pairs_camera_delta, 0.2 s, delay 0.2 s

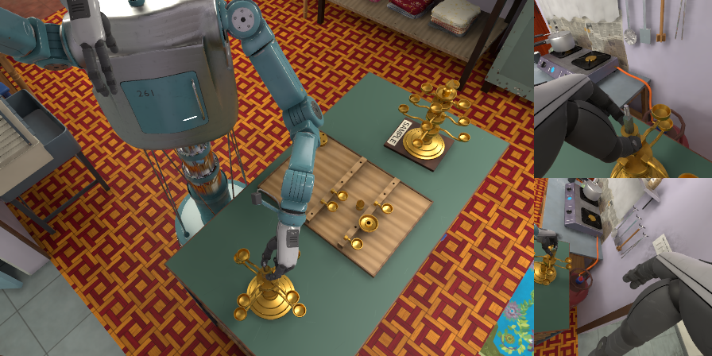R -299 -213 738, 6 54 84, 15 83 -54, 96, tips 15 -12 123, 21 106 124, 4 106 125. L 1 220 927, -45 62 64, -31 -78 54, 9, tips 16 -30 124, 15 -63 125, 7 -45 62. Base. Camera 1939, -7 -54 -84

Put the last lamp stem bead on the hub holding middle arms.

R: position x=+0 y=+0 z=+0 | L: position x=+1 y=+11 z=+16 rotation rx=+0.0 ry=+0.0 rz=-0.1 grip=-9 thumb thumb_x=+1 thumb_y=-13 thumb_z=-4 index index_x=+2 index_y=+13 index_z=-4 middle middle_x=+0 middle_y=+0 middle_z=+0 | base forward=+0 left=+0 turn_left=+0.0
